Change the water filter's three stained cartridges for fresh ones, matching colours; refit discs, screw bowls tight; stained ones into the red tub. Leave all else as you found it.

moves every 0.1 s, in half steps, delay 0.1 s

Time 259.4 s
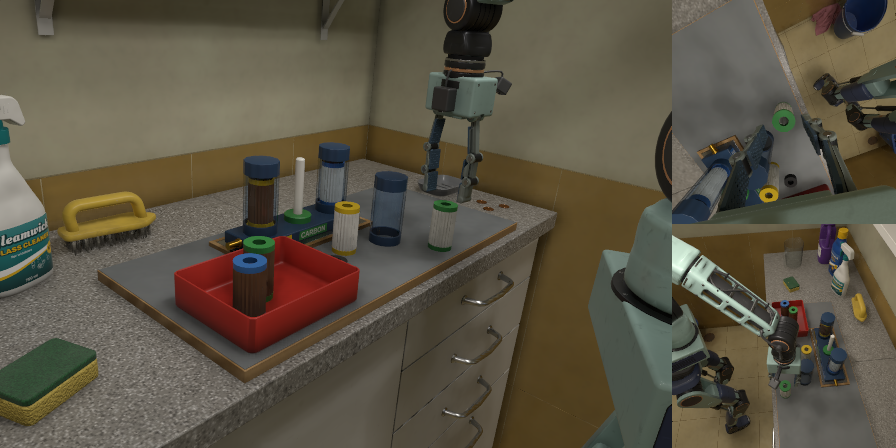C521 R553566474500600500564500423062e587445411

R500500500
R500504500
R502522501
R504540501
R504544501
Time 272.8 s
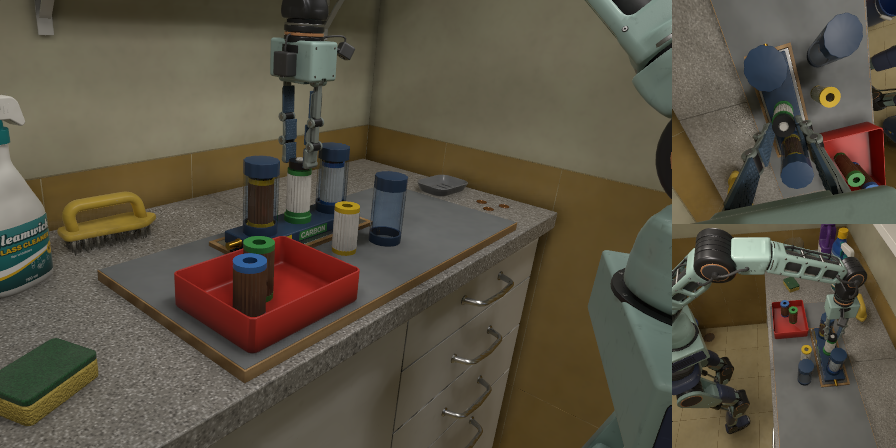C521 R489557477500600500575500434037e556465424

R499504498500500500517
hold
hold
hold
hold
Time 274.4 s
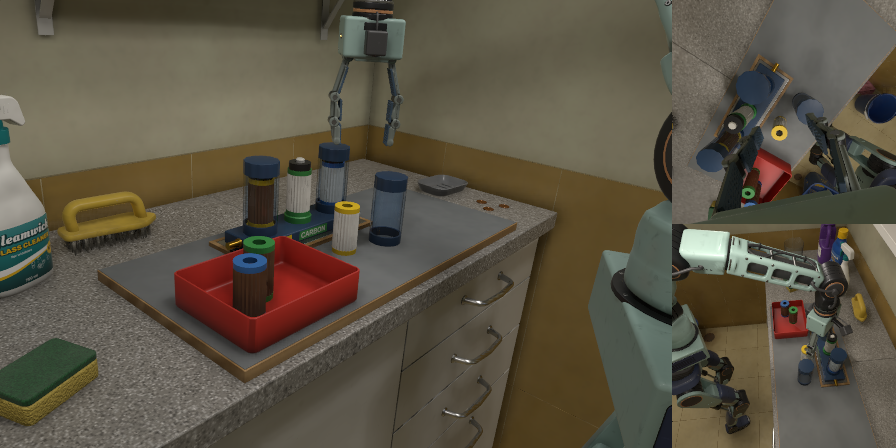C521 R518547477500600500598500522076e579452419

R546538500499456498500e531502506
R520544499499474498500
R506532500499488498500
R502516501
hold
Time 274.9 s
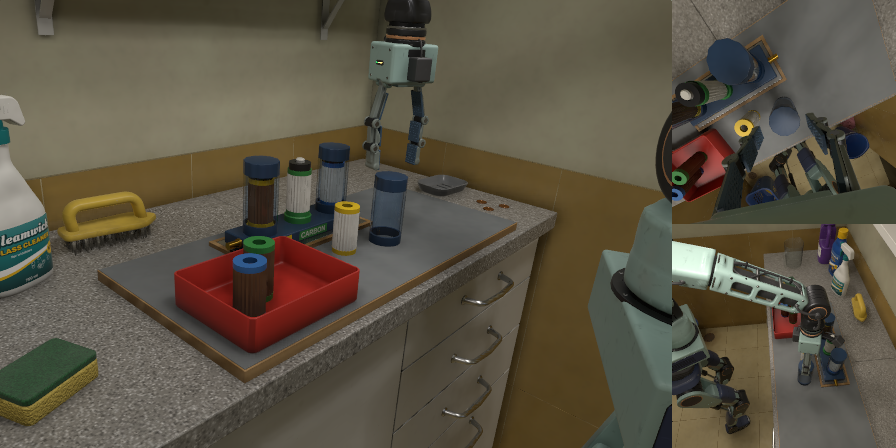C521 R529555478500600500583500556076e588452421

hold
hold
R502520499
R501538498
R499542498
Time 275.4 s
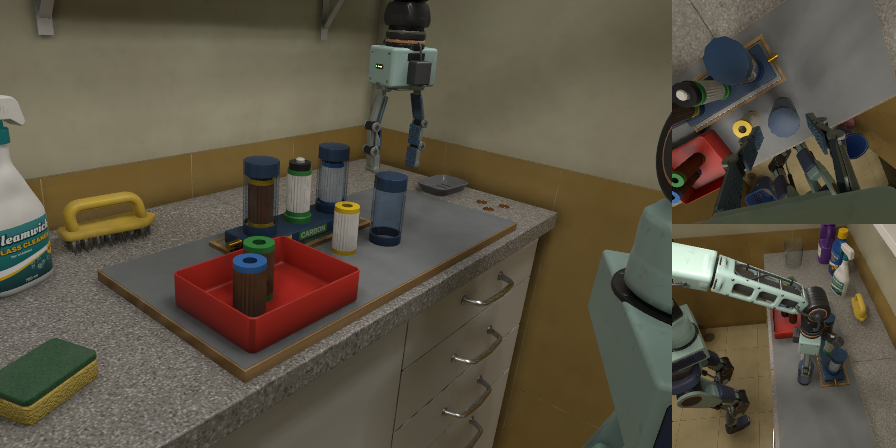C521 R530558478500600500582499557076e587453422

R500534500
R499518498
hold
R500500500
R500500500500500500471
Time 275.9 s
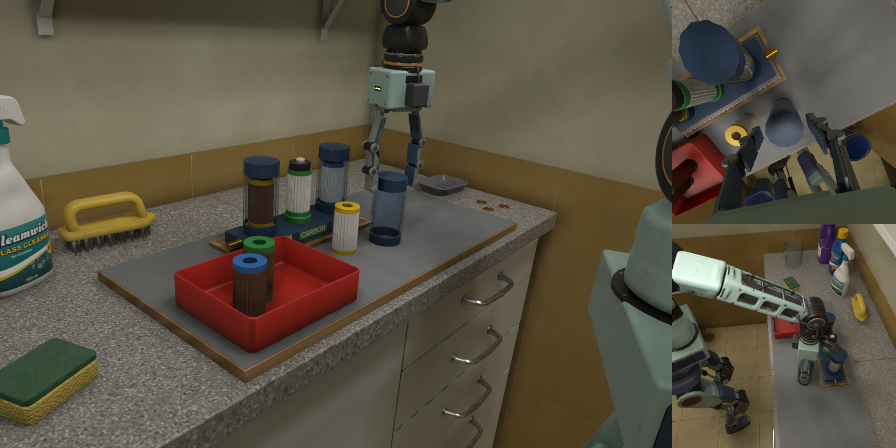C521 R530565477501600500582499557076e587455424

hold
hold
hold
hold
hold
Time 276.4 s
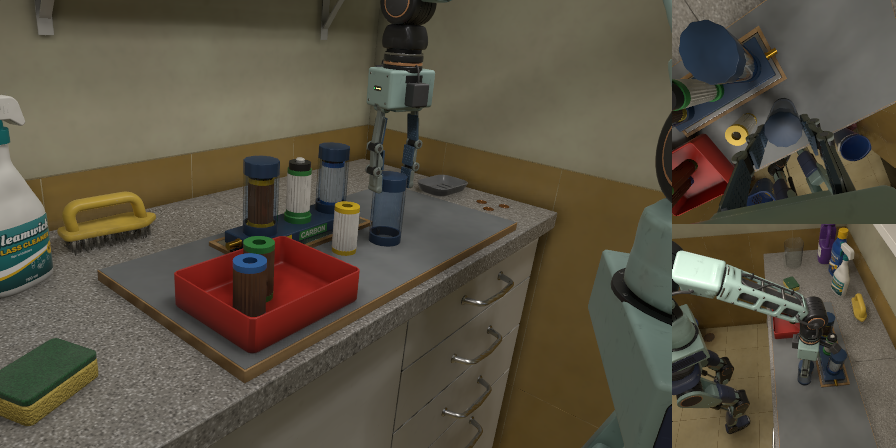C521 R530565477501600500582499557057e587455424

hold
hold
R500476500
R496448501500498500500
R479422499500494500500
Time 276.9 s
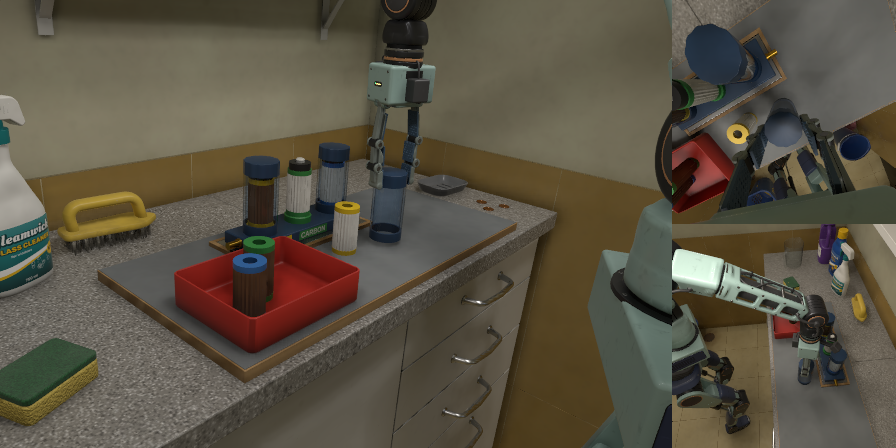C521 R530564477501600500582499557057e587454423

R463412500500490500500
R458408499500488500500
R458404499500488500500
R461406500500488500500
R456412500498486501500
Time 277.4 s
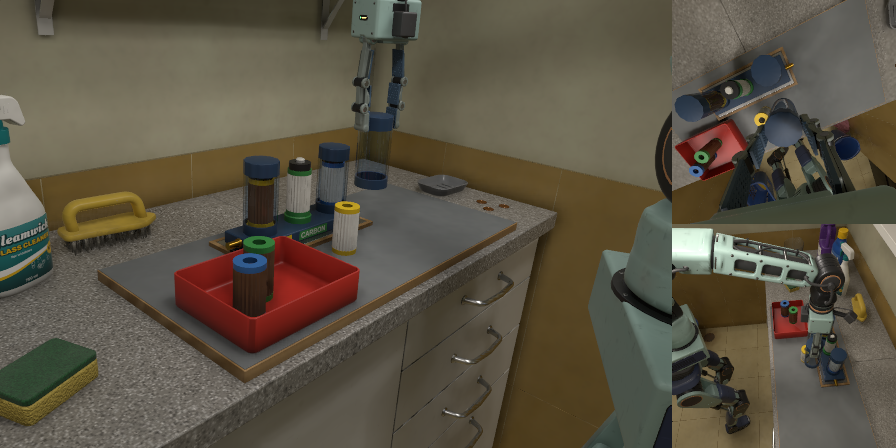C521 R520537477500600500576499565057e584451419

R442432499498486501500
R426450502500488500500
R415466500502488499500
R413480499502490499500
R423508498500492500500
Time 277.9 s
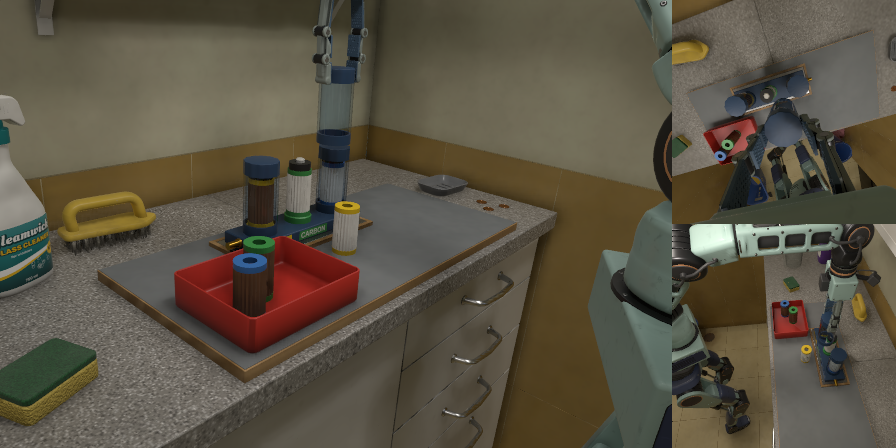C521 R501521477501600500568500574057e572456422

R440540500501492502500
R467570501
R490588501501498502500e509514518
R500600500e514514521
R502598501e510516520
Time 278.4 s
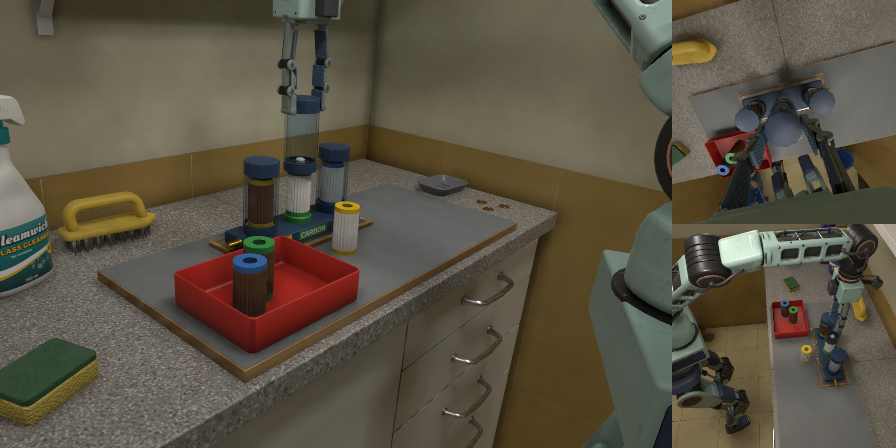C521 R490537477500600500564500577057e563464427

R502580499
R502560499
R502536499
R500520500
R500512500
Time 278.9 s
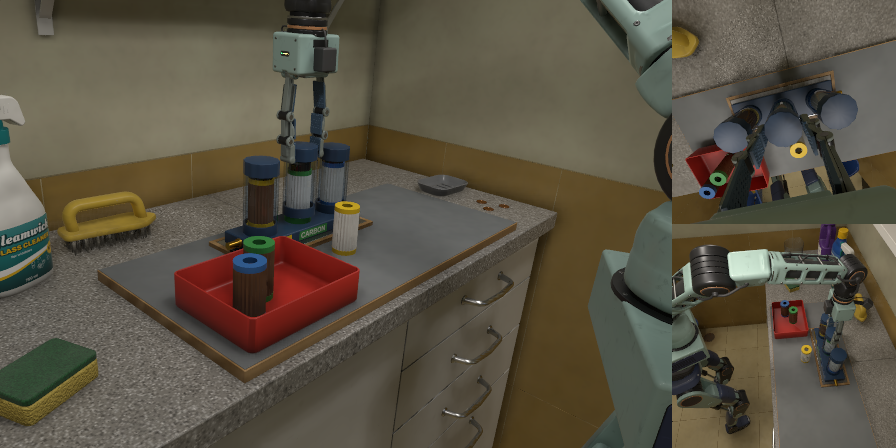C521 R491555477500600500564500576057e564468431

R500510500
hold
hold
R501502498499518498500
R501502498500538500500
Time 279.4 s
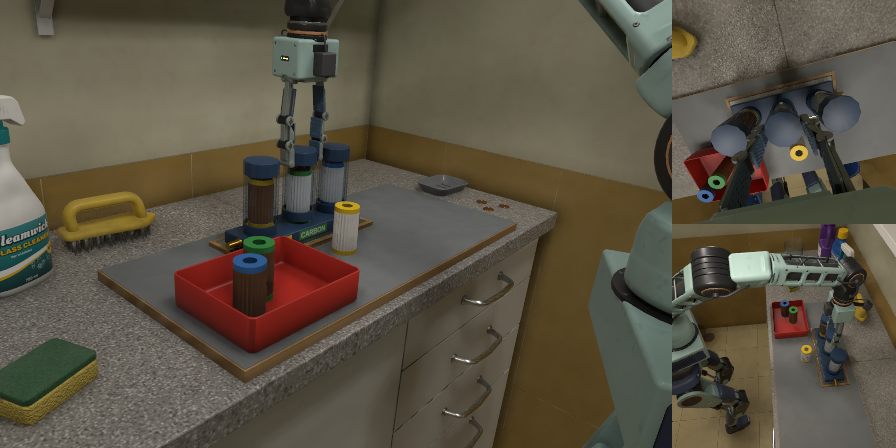C521 R490556477500600500566500575057e564468431

R501502496500558500500
R499502496499574498500
R499504496499592498500
R499502496500604500500
R499502498502610499500
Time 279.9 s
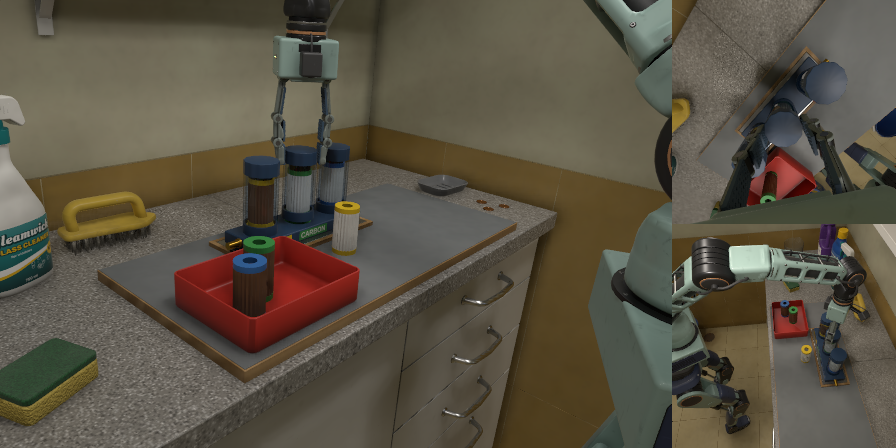C521 R490556477500600500598500517057e561466428

R499502498501610498500
R499502498500610500500
R500502500500610500500
R500502500500612500500
R500502500502610499500
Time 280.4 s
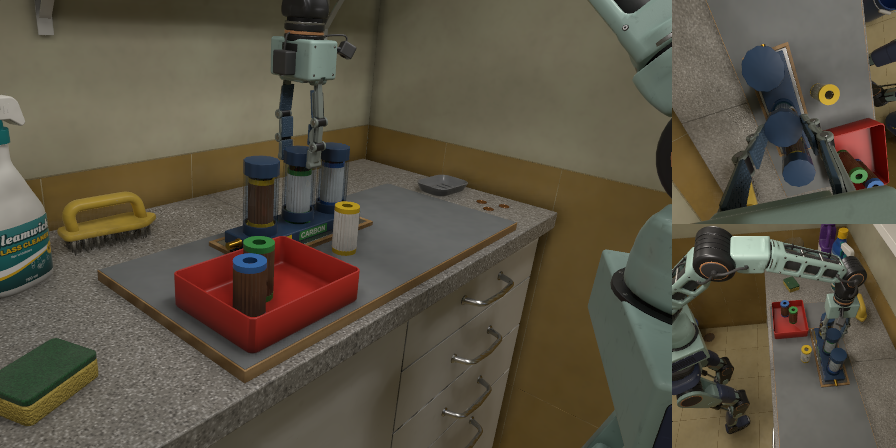C521 R489557477500600500565500424057e556464424

R500502500502612499500
R502502501502610499500e487498489
R502502501502610499500
R504502501502610499500
R504502499502612499500
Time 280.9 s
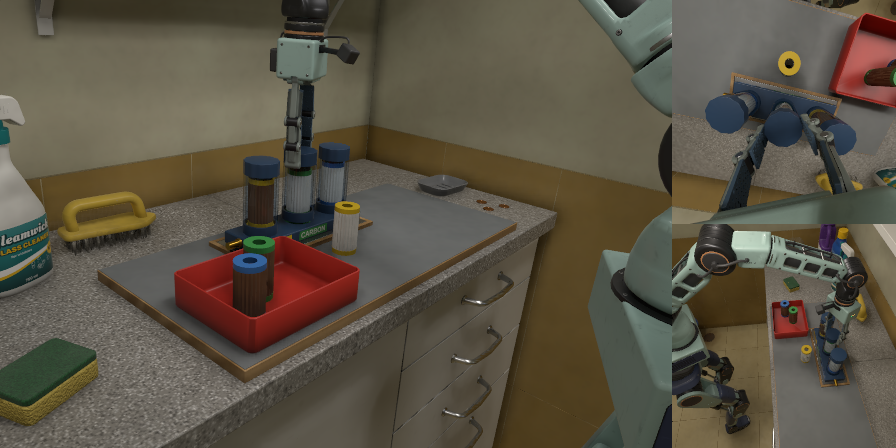C521 R489557478499600499468499405057e552464420

R504502499501612498500
R504502499501610498500
R504502499501610498500
R505502496501608498500
R505502496501610498500
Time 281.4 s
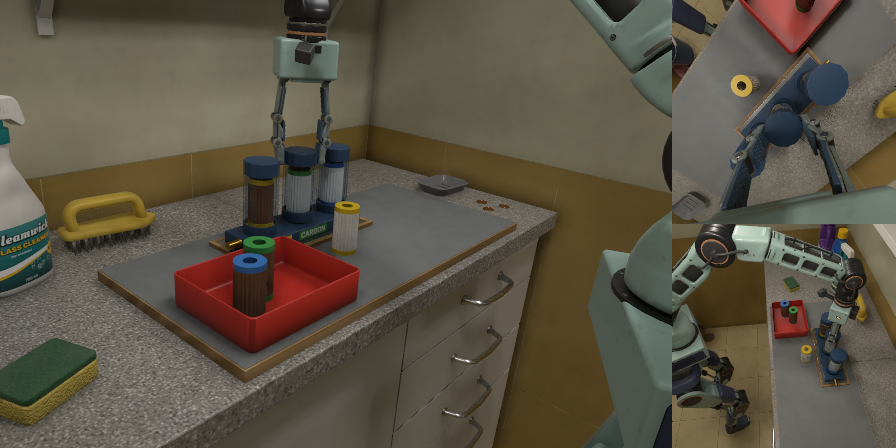C521 R490557478499600500402499480057e547463416

R505502496499610498500
R505502495499612498500
R503502495499610498500
R503502495499608498500
R502502493499610498500
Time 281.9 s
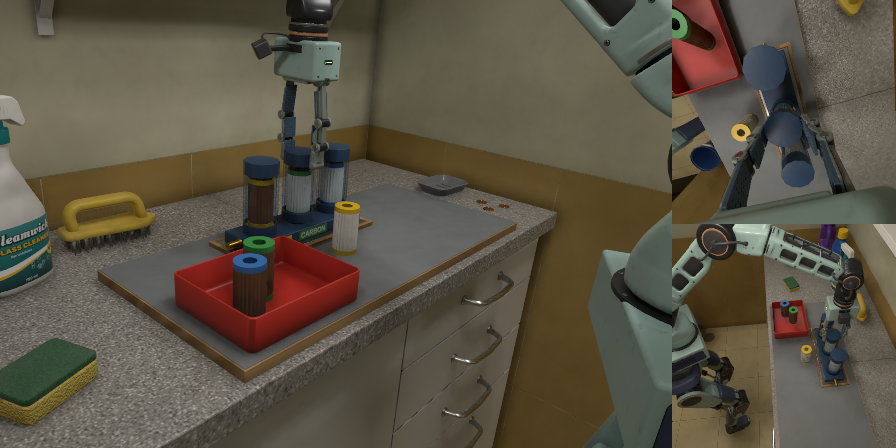C521 R490557478499600500433499574057e542463411

R502502493499610498500
R500502494499610498500
R500502494499610498500
R500502494500608500500
R498502494500604500500
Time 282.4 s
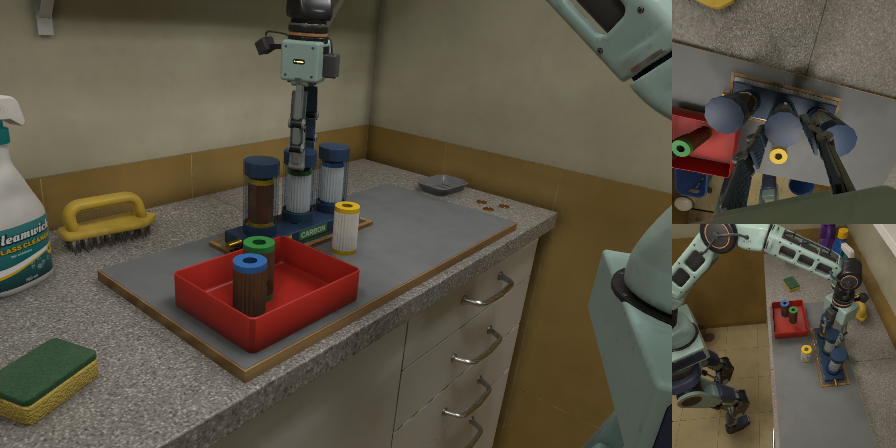C521 R491558477500600500521500598057e537464406

R498502494499590498500e487506489
R498502494499570498500
R499502496500538500500
R499502496500512500500
hold
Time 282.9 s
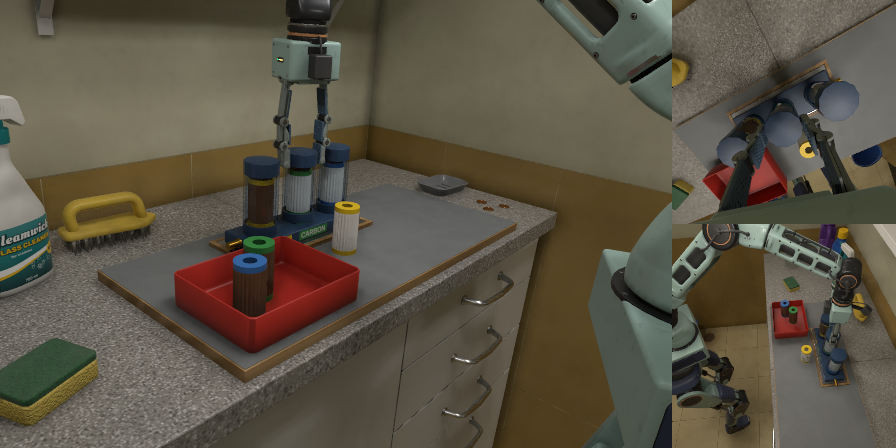C521 R490558477500600500581500559057e534466403

hold
R499502496499500498513
hold
R499500498500498500500
hold
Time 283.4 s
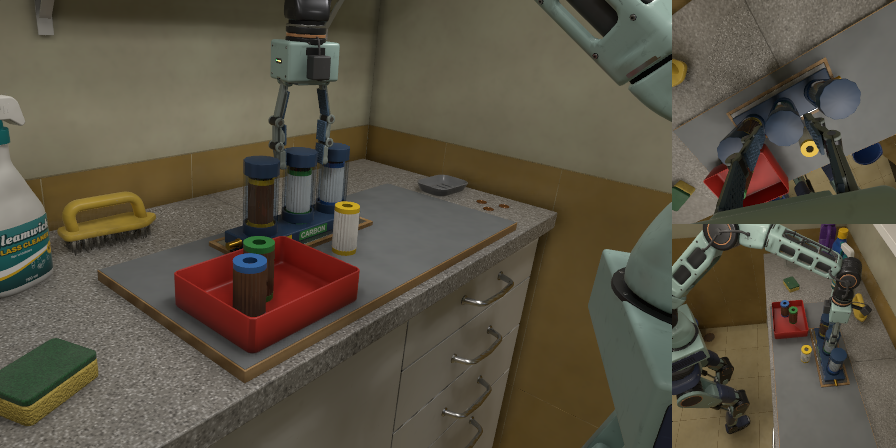C521 R490558476500600500581500558070e533466403

R501498502500484500500
R497494505500458500500
R497494505500430500500
R499496502500408500500
R500500500498394501500
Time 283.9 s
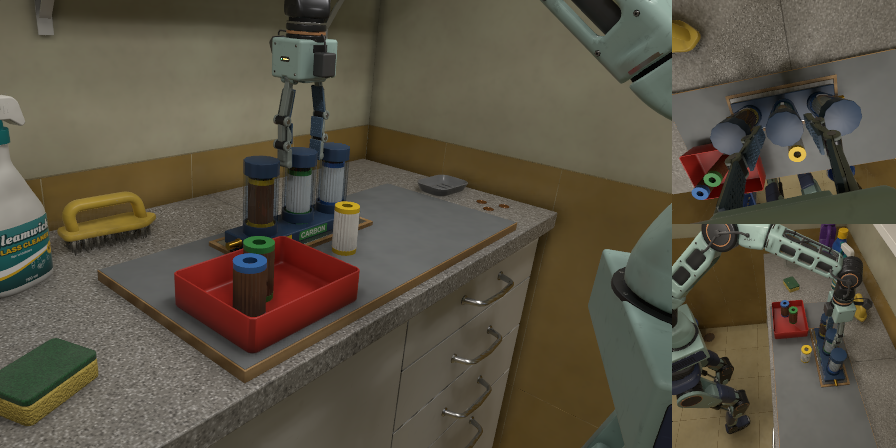C521 R490557477500600500553500585070e535465404

R501500502498390501500
R501500502500390500500
R500500500500390500500
R499500498500390500500
R500500500500388500500
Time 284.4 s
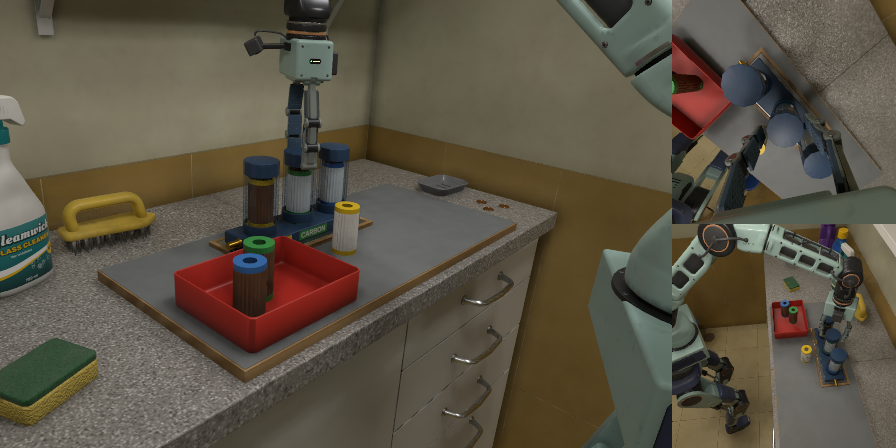C521 R490557477500600500453500588070e540463408

R500500500499390498500
R500500500498390499500
R500500500498390501500
R501500502498392501500
R500500500500390500500
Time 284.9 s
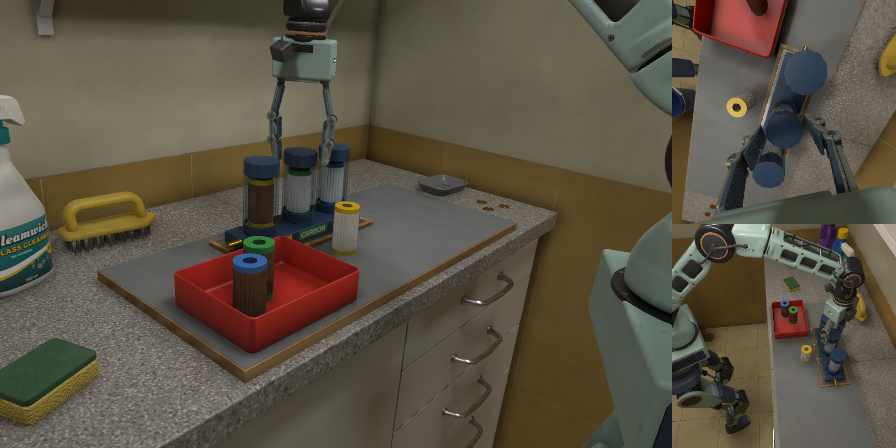C521 R490557477500600500400500503070e545462413

R500502500500390500500
R500500500498390501500
R500500500498392499500
R500500500499390498500
R500500500500390500500
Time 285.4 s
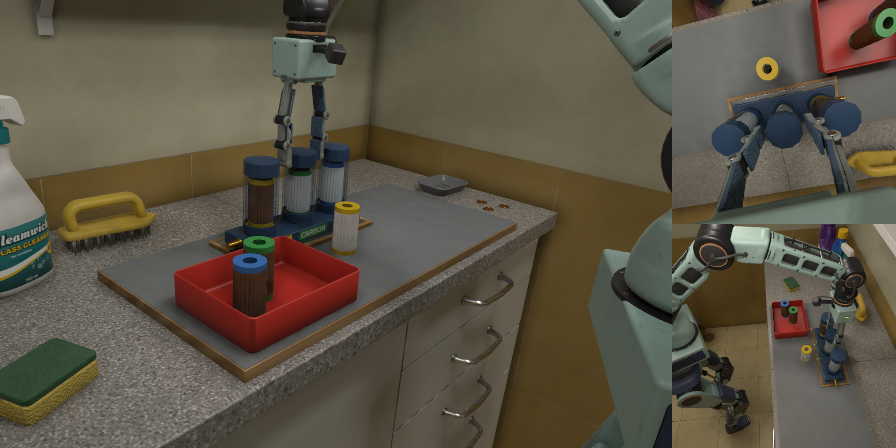C521 R490557477500600500439500421070e549463417

R502500499498388501500
R500500500498390501500e523506523
R498500501498390501500
R500500500500390500500
R502502499500390500500
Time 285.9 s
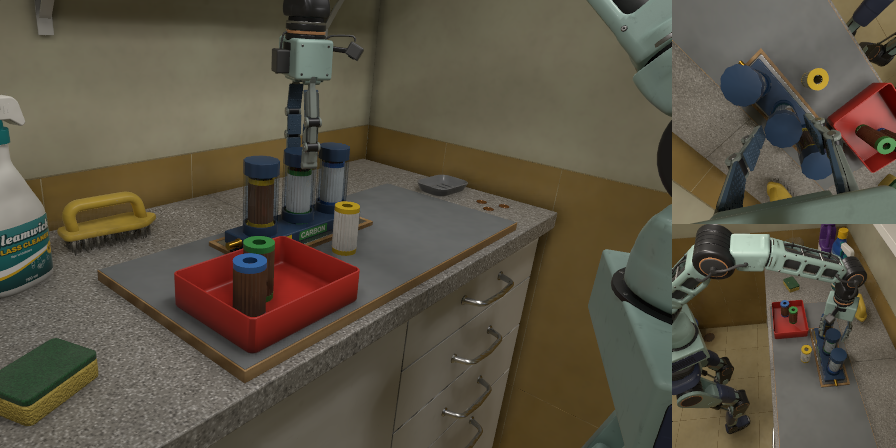C521 R490556477500600500538500408070e555464422

R500502500498388501500
R500500500498392499500
R500500500500390500500
R499500498500390500500
R500500500498390501500
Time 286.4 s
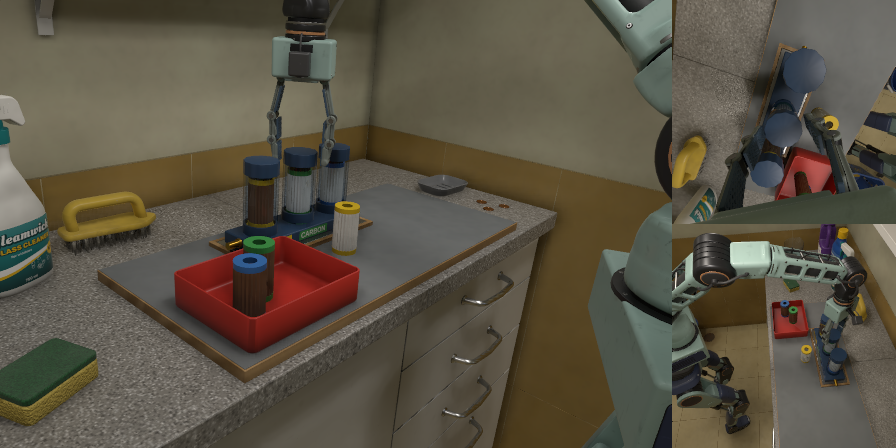C521 R490557477500600500600500498070e559466427

R501500502498400501500
R501500502500414500500
R500500500500434500500
R499500498500456500500
R500500500500474500500
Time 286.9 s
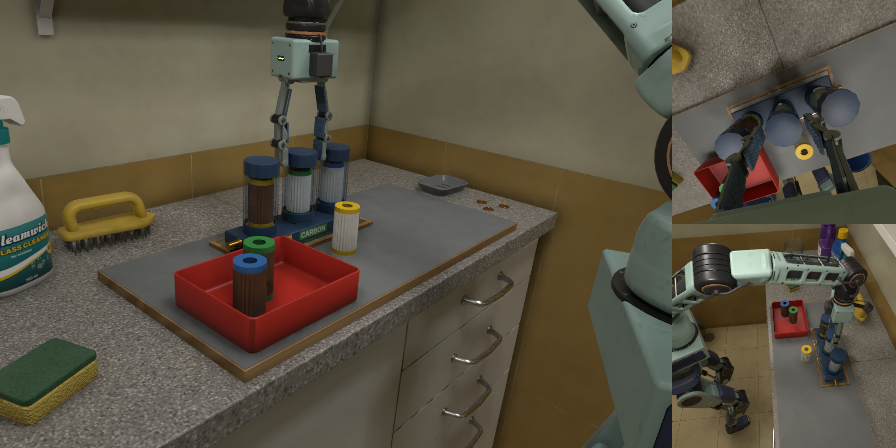C521 R490556477500600500571500570070e562468430

R500500500500488500500
R500500500500496500477
hold
R500500500
hold
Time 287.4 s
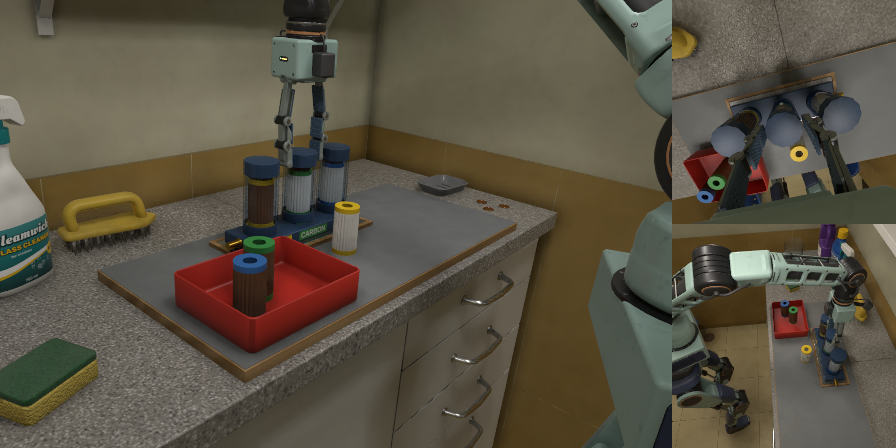C521 R490556477500600500564500577063e563468431

hold
hold
hold
hold
R500502500500528500500
R500502500500558500500e495500495
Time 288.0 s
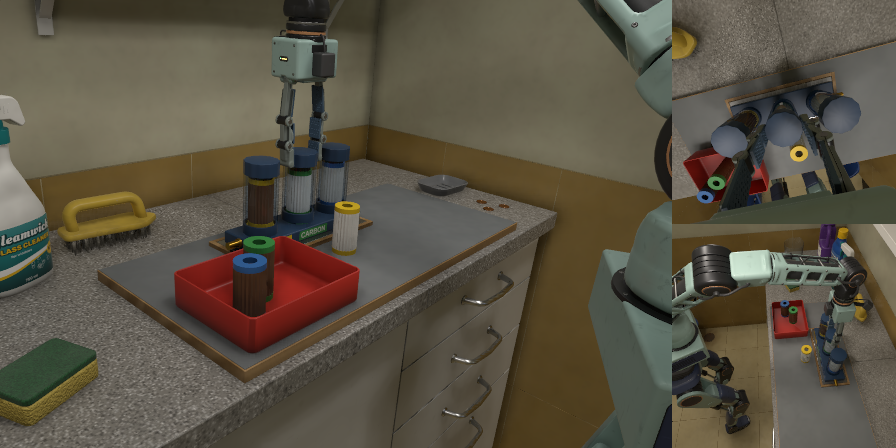C521 R490556477500600500564500577056e563468431

R500502500500584500500
R500502500500602500500
R500502500502610499500
R500502500502610499500
R502502501502612499500
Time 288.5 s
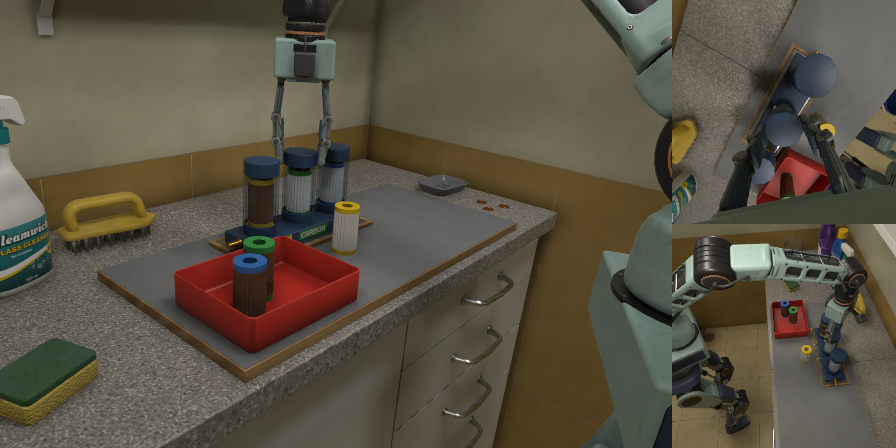C521 R490557477500600500600500496056e560467428

R502502501502612499500
R502502501502610499500
R504502499502610499500
R504502499502610499500
R504502499501610498500
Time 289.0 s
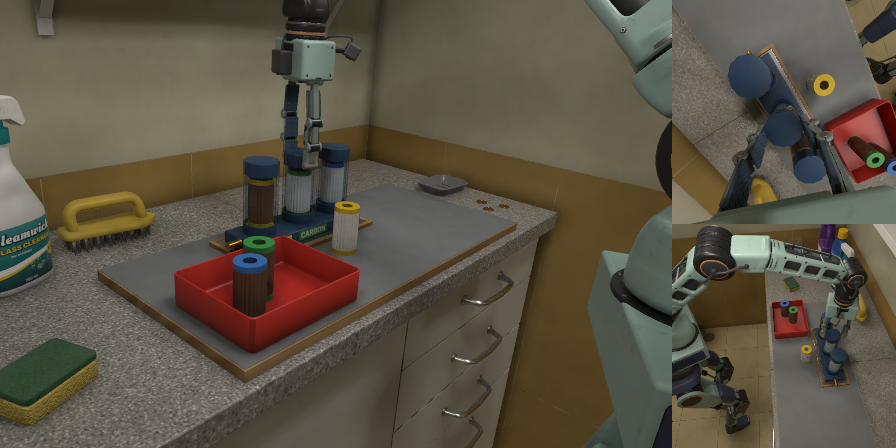C521 R489557477499600499554500416056e555464423

R504502499501612498500
R506502498501612498500
R505502496501610498500e487492483
R505502496501612498500
R505502495501612498500
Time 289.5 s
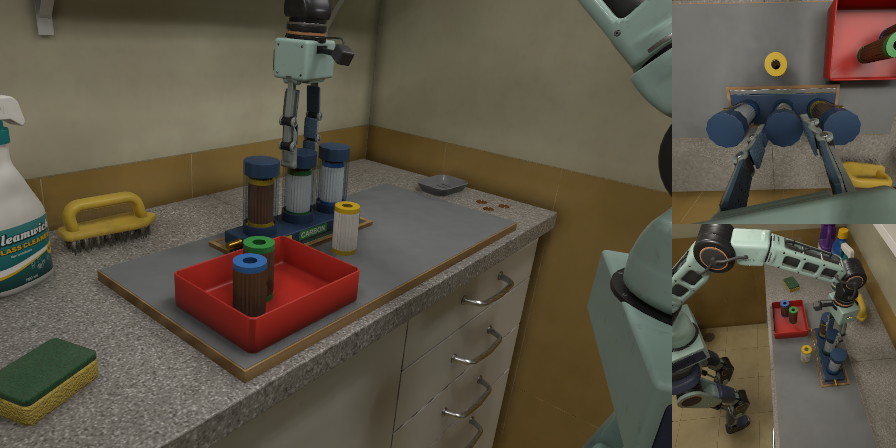C521 R489557478499600499455499411056e551463418

R503502495501610498500
R503502495501612496500
R503502495501612496500
R502502493499612498500
R502502493499610498500
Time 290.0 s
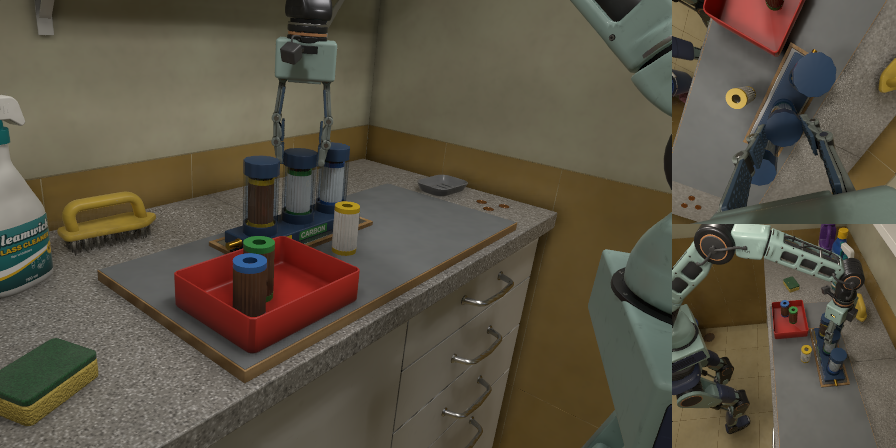C521 R490557478499600500400499497056e546462413

R500502494499610498500
R500502494499612498500
R498502494499610498500
R498502494499608498500
R498502494499600498500
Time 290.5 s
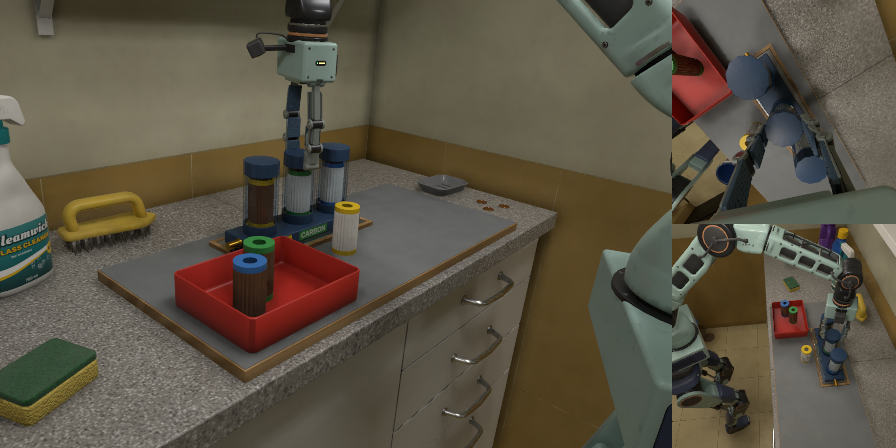C521 R490558478499600501457499590056e540463409

R499502496500590500500e488506493
R497502497500576500500
R497502497500560500500
R497500497500548500500
R497500497500538500500
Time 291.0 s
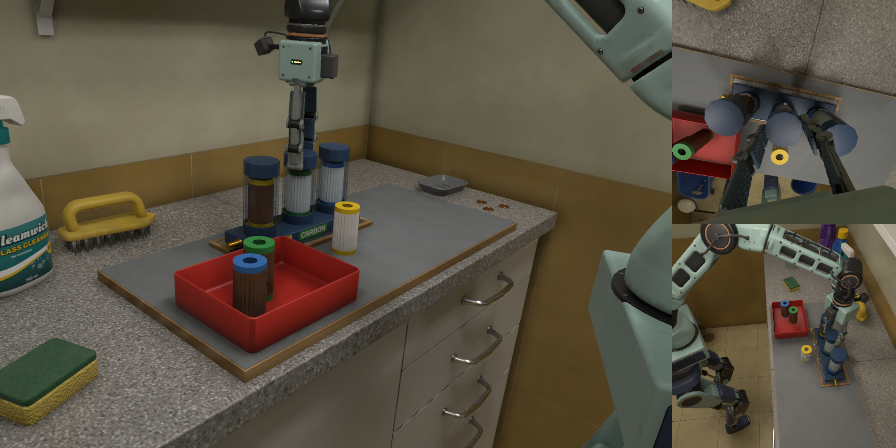C521 R490558477500600500528500596056e537465406

R498500499500530500500
R498500499500522500500
R498500499500514500500
hold
R498500499500506500500
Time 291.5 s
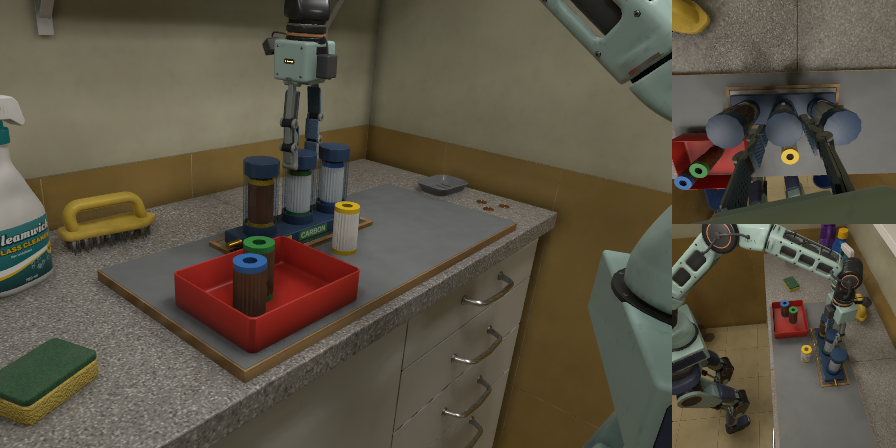C521 R490558477500600500546500589056e535466405

R500500500500500500500
hold
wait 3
R500500500500498500516
R500496500
R500476500500500500500
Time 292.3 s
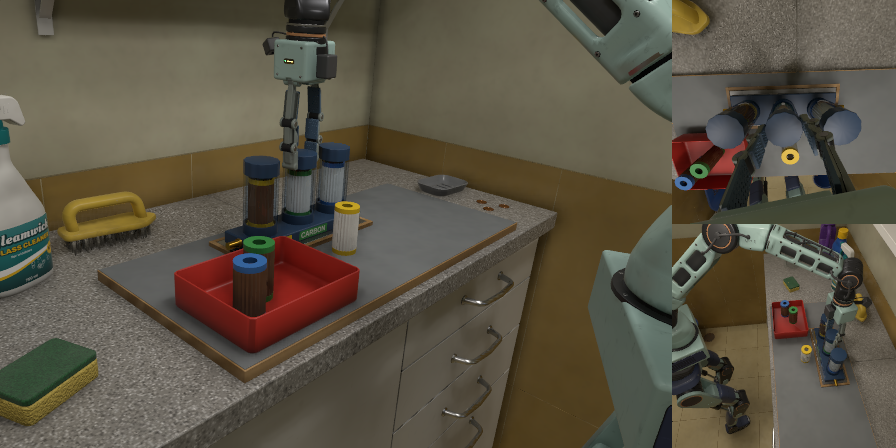C521 R490558477500600500546500589056e535466405

R497454497500502500500
R488440485500508500500
R473440470500518500500
R458448453500526500500
R447462444500530500500
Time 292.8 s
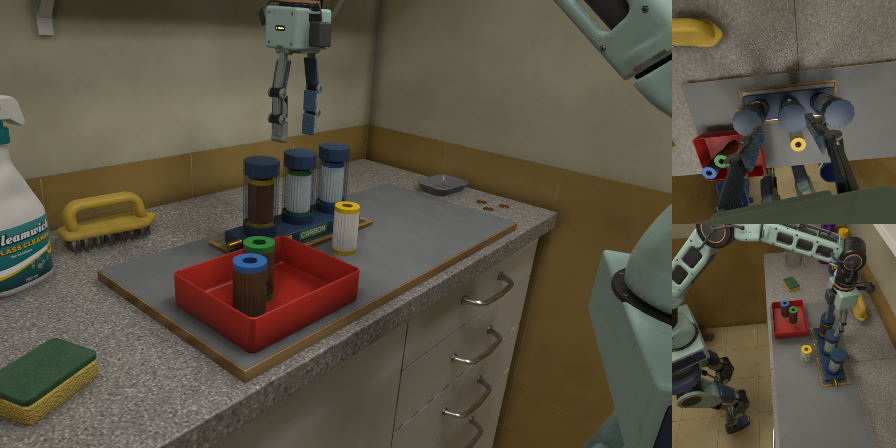C521 R486545473500600500555500584072e536463402

R450492445500528500500
R458524453500522500500
R474542472498516501500
R489542489498510501500e480514489
R498528499500504500500e485510492
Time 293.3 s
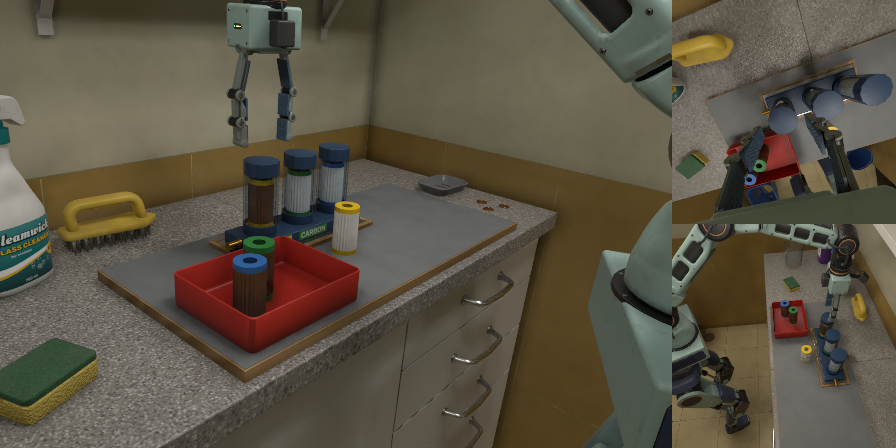C521 R475547461500600500571500570072e532463395

R498514499e495504495
hold
hold
hold
R501520498
R505540496
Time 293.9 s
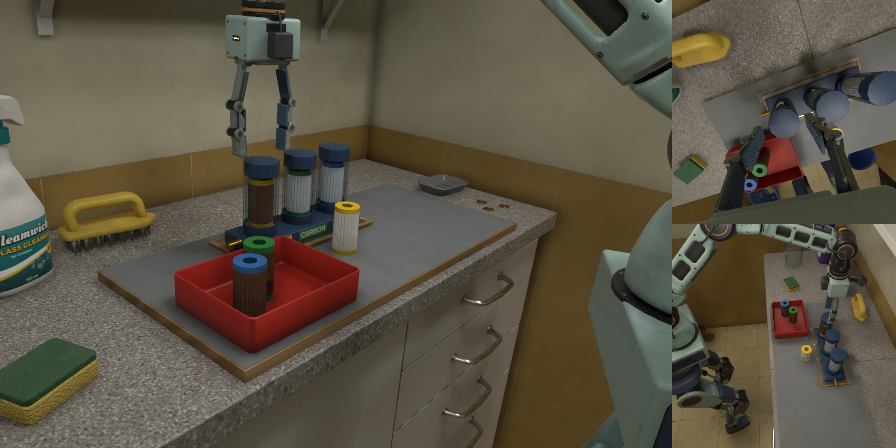C521 R475550461500600500572500570072e530465394

R503544497
R499534498
R499518498
R500506500
hold
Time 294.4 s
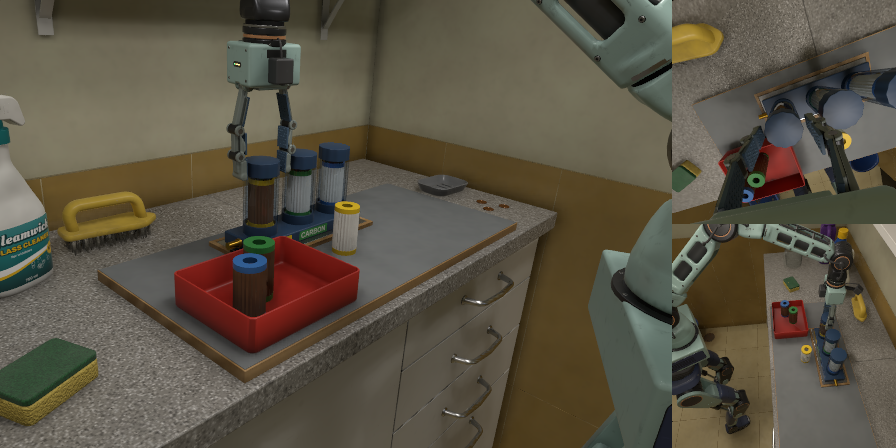C521 R476559460500600500572500570072e528466393

R500498500500500500475
hold
R500500500
hold
hold
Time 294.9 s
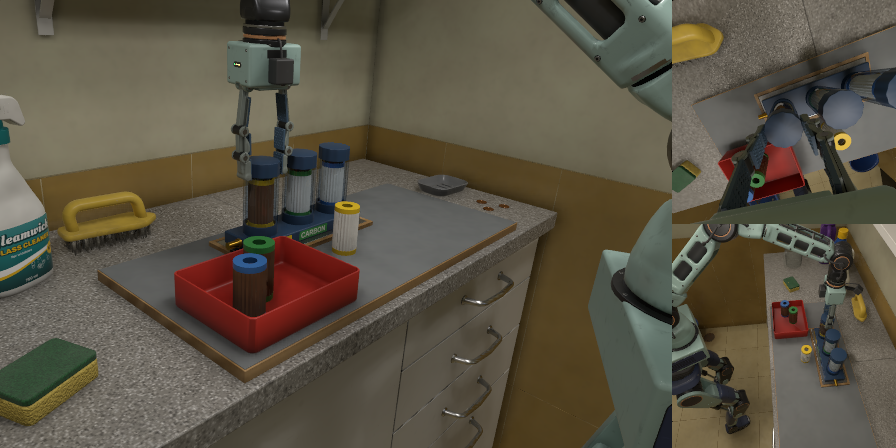C521 R476559460500600500572500570057e528466393

hold
hold
hold
R500500500500482500500
R500500500500462500500
R500500500500440500500
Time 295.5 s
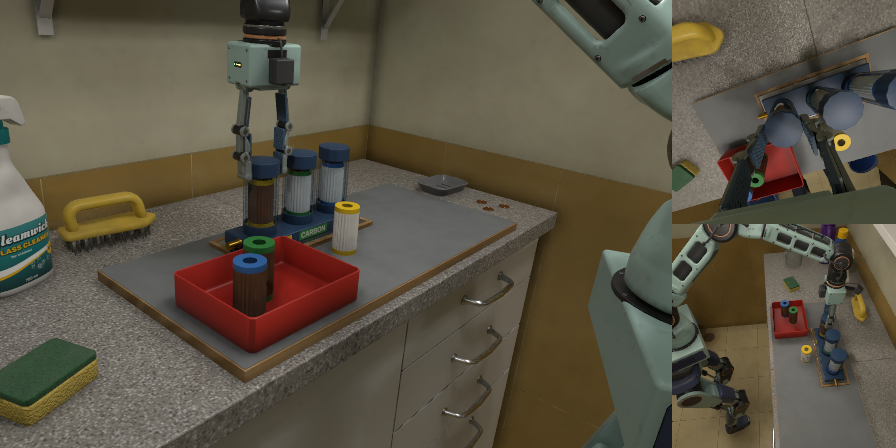C521 R476559460500600500569500573057e529466394

R500500500500424500500
R500500500498406501500
R500500500498392501500
R500500500498384499500
R498500501498384499500
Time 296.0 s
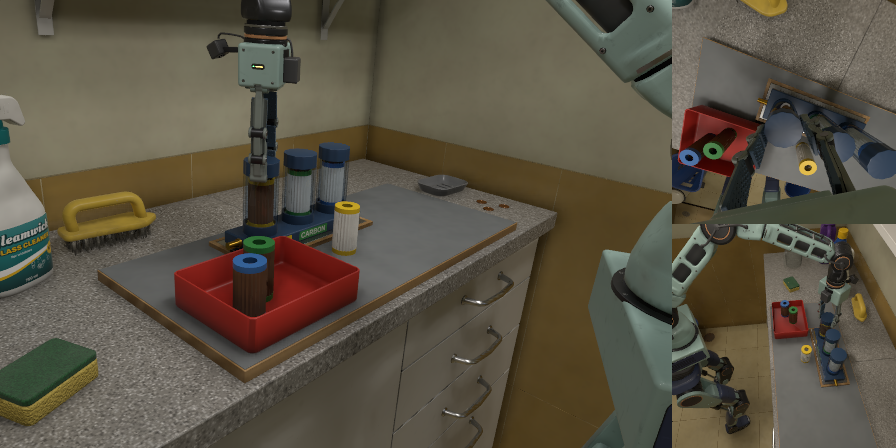C521 R476559461500600500498500600057e532464397

R498500501498384499500
R498500499498386499500
R498500499498384499500
R499502498498384499500
R499502498497384497500
